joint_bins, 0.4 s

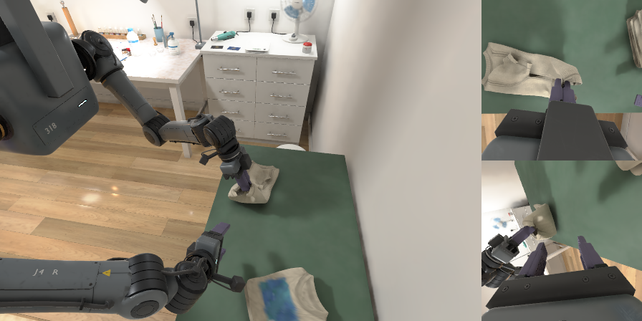R joints 97 49 -126 82 -11 44 -25, 588 -198 112, 11 81 -57, -8 -57 -82, 61. L joints 37 -12 -22 82 -13 -99 30, 621 -10 119, 37 -6 -93, -13 -99 1, 5. Torso joints 426. Base. Camera 708 -520 715, -14 71 -69, 98 19 -1

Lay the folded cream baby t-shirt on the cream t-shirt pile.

118 121 138 127 135 122 133 182 114 123 156 151 124 133 111 6 128 128 128 128
